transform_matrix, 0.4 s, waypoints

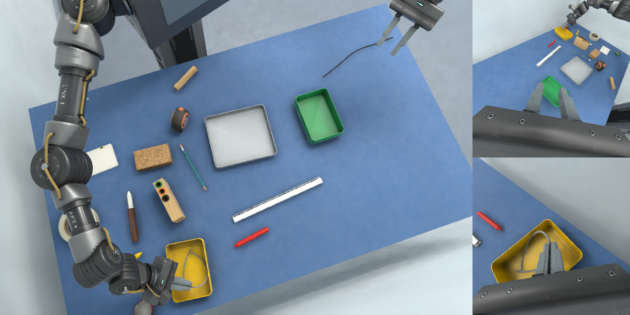R 712 -486 54, 53 37 -77, 57 -82 0, 2. L 560 278 307, 20 -76 -61, -97 -26 0, 30. Base. Camera 716 -309 1061, -20 15 -97, 61 80 0
right matrix: 0.632 0.568 0.527 0.712 0.434 -0.823 0.366 -0.486 0.641 -0.003 -0.767 0.054; gripper: 0.002
left matrix: 0.158 -0.967 0.200 0.560 -0.594 -0.255 -0.763 0.278 0.789 0.002 -0.615 0.307; gripper: 0.030
base: 0.000 0.000 0.000

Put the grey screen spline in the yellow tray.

right matrix: 0.633 0.565 0.530 0.718 0.434 -0.825 0.362 -0.489 0.642 0.001 -0.767 0.024; gripper: 0.000
left matrix: 0.158 -0.967 0.199 0.559 -0.594 -0.254 -0.763 0.278 0.789 0.002 -0.615 0.307
